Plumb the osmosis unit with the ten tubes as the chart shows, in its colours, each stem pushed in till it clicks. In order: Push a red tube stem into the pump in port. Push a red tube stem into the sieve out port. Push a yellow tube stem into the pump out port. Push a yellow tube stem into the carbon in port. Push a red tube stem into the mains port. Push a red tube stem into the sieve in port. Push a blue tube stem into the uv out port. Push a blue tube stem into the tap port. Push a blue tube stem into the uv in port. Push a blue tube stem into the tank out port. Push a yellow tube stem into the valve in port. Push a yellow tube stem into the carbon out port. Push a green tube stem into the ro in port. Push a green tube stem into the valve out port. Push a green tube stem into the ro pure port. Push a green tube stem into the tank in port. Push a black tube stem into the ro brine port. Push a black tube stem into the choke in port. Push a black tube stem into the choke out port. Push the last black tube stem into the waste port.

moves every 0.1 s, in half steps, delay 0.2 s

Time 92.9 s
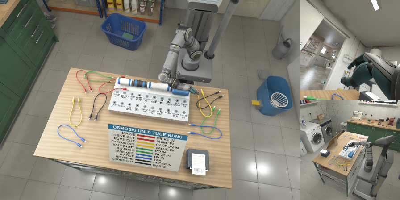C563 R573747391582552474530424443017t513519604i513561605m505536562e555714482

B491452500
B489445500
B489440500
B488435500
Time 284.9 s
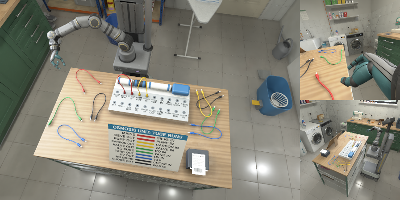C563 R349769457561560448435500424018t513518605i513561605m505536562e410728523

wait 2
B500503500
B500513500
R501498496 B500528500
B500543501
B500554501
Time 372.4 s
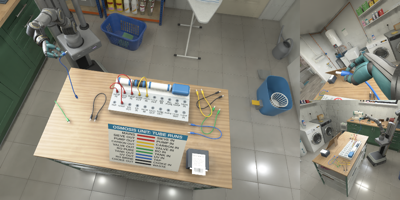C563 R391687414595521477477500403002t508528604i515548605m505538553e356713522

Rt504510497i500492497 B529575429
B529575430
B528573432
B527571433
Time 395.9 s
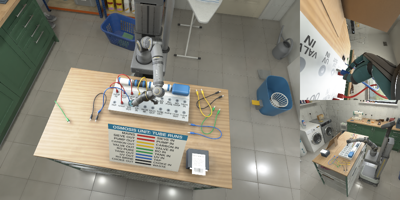C563 R474773388441570539431481430003t512528605i514549605m505538553e514724466

hold
hold
hold
hold
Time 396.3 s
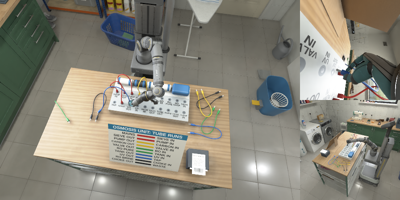C563 R474773388441570539432481430002t511528604i514549605m505538553e514724466

Rt501510497
hold
hold
hold
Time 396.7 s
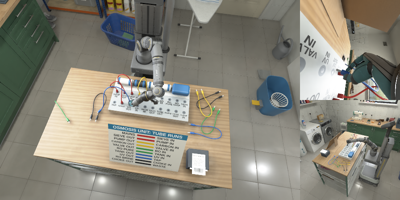C563 R474773388441570539432481430002t511528604i514549605m505538553e514724466

hold
hold
hold
hold
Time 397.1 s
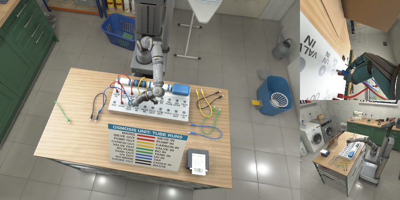C563 R474773388441570539432481430002t510529604i514549605m505538553e514724466

R501498498507500506500t501509497i501490496
R504498495511500512500
R504500495511500512500
hold
hold
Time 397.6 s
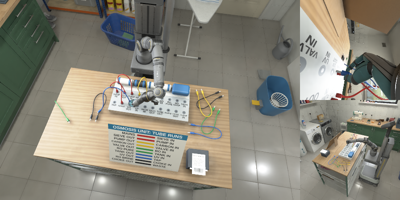C563 R474773387437565542432481429002t509528604i514548605m505538553e515727464

hold
hold
hold
hold
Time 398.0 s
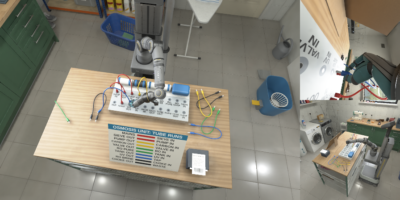C563 R474773387437565543433481429002t509528604i514548605m505538553e515727464

R498496501
hold
hold
R500500500
hold
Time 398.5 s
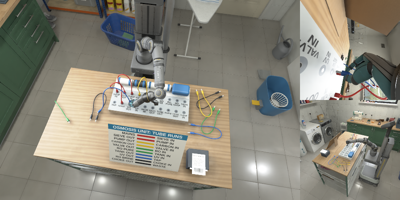C563 R474773387437565543433481429002t509528604i514548605m505538553e515727464

hold
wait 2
R495508505
R491516508
R491516510
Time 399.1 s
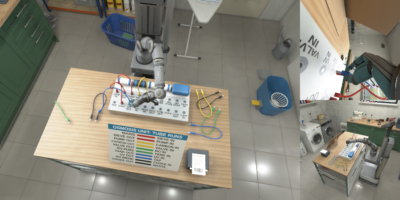C563 R475773387437565543433481429002t509528604i514548605m505538553e515727464

R495510505
R496504501
R496504499
R496506501
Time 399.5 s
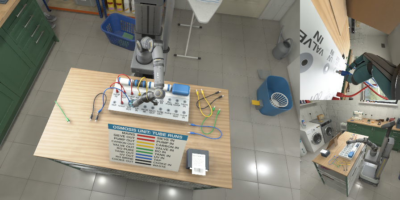C563 R474776389437565543433481429002t509528604i514548605m505538553e515726464

R493506502
R493506502
R494506500
R497506497
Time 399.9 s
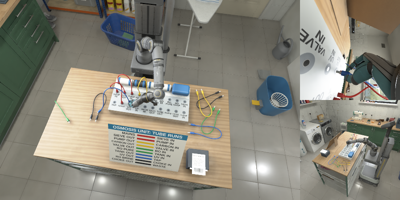C563 R473777389437565543433481429002t509528604i514548605m505538553e515726464

R502504494
R507502491t503511497
R510502493t503513496i501488496
R505502497t505515495i502486494
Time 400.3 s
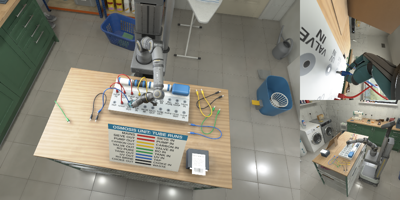C563 R473777388437564543433481429002t507529604i514548605m505538553e515727463

R498502506t505517494i502484493
R491502508t506519493i503481491
R491502508t506521492i504480490
R496502501
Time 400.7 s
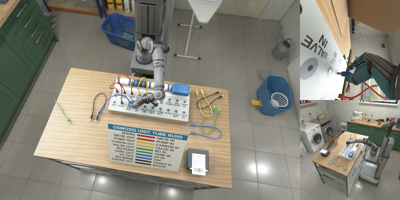C563 R473777388437564543433481429001t506529603i513548605m505538553e516727463

R501504498
Rt508519492i502482491
Rt507511495i501492496
Rt505490506i497514507m500499510
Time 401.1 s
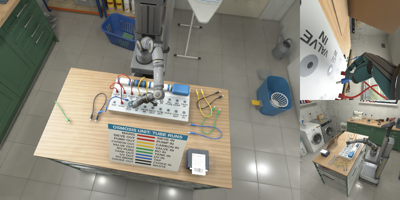C563 R473778388437564543433481429000t507541600i516536599m505538553e516727463

Rt504491506i497511507
Rt505493505i498508505
Rt505497502i499503502
R501488496t506488502i498513502
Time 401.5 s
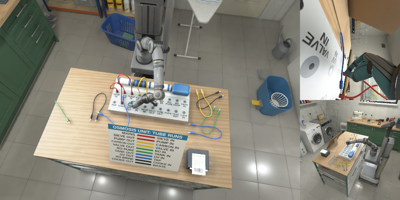C563 R473778388437565543433481429000t507539602i515539603m505536561e516727463

R509470492t506482502i498518502
R509440490501500498500t505479502i498522503
R503412490500500494500i499514501
R489390495499500481500
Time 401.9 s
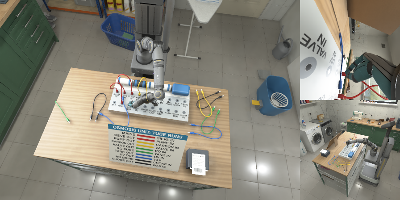C563 R474775387437565543433481429003t511528604i513551605m505537563e515727463

R480378498496500463500
R463378504491498452500t501500500
R444386507482494447500
R421410507471488448500
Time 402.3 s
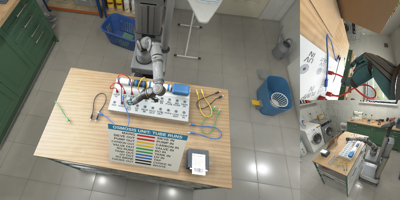C563 R473757386447573542431490429018t512518604i513560605m505537563e509723465

R404438508464484452500
R393468509456484458500
R390490513452484464500
R398502517450486471500
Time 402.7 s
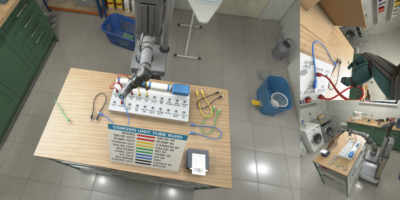C563 R460742387470592525435499424017t513519604i513561605m505537563e497714474

R413508521454488479500
R433512523461492485500
R454514524470494489500
R471510521479498494500
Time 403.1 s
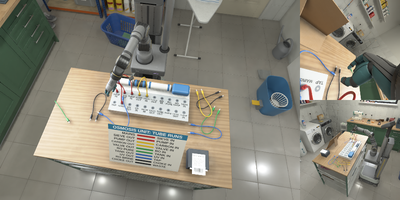C563 R444743388486599495440488421017t513519604i513561605m505537563e491708487

R486506513
R495502505
hold
hold
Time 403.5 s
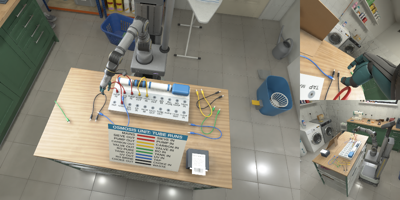C563 R439744391489598483440480422017t513519604i513561605m505537563e491706492

hold
hold
hold
R501502498
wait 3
R487490488
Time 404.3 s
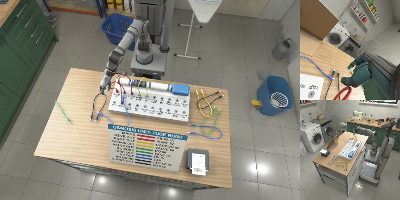C563 R439744391489598483440480422017t513519604i513561605m505537563e491707492

R470482475
R449486461502498494500
R436504455505496489500
R433542464507490477500
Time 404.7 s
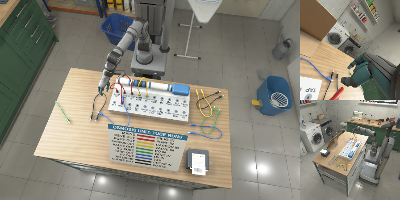C563 R435742388490598484441481422017t513519604i513561605m505537563e489708487

R438578476505486468500
R436598484499484458500
R434600483491482452500
R437600480484482448500
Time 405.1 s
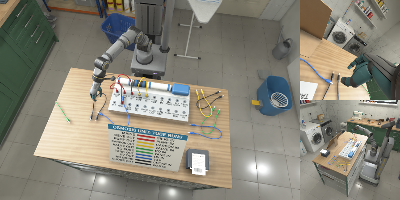C563 R425753382508599487444494417017t513519604i513561605m505537563e477717476

R452598480477484450500
R473592484479490463500
R493582490486496477500
R504566493493500490500
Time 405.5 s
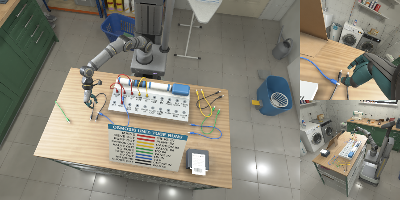C563 R417770379538590480452501412017t513519604i513561605m505537563e461730471

R507550496
R505528497498500499500
hold
hold
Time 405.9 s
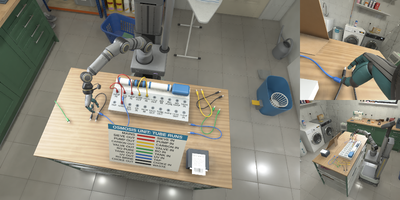C563 R418780378542588477452500412017t513519604i513561605m505537563e459731472

R500500500
hold
R502502499
R514518494501502502500
R527536487503502503500
R531548486503502503500
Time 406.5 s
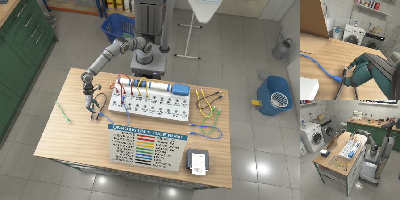C563 R418781377542588477452500412017t513519604i513561605m505537563e459731472

R522552490
R512546495
R505538497
R500526500
